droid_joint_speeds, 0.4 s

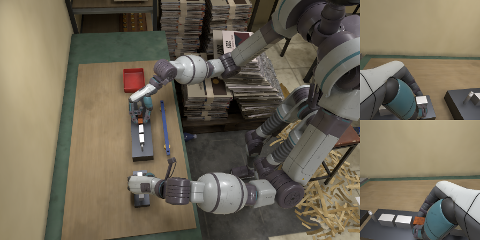R joints 40 14 -23 99 30 -65 47, 765 0 76, 6 61 -79, 99 -11 -1, 8, tips 22 37 153, 24 76 155, 9 54 93. L joints 38 25 -3 88 55 -67 17, 788 272 57, 3 -62 -79, -100 -6 1, 7, tips 22 -39 154, 23 -77 155, 9 -54 93. Torso joints 532. Camera 774 794 1126, -14 -59 -80, -99 16 6

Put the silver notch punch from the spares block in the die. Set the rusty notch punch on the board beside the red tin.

[0.00, 0.00, 0.00, 0.00, 0.00, 0.01, 0.00, 1.00, 0.001, 0.026, -0.007, 0.003, -0.025, -0.008, 0.001, -0.001, -0.008, 0.00, 0.00, 0.00, -0.01, 0.00, 0.01, -0.01, 1.00, 0.003, -0.026, -0.009, 0.004, 0.023, -0.009, 0.000, 0.001, -0.008, 0.000]
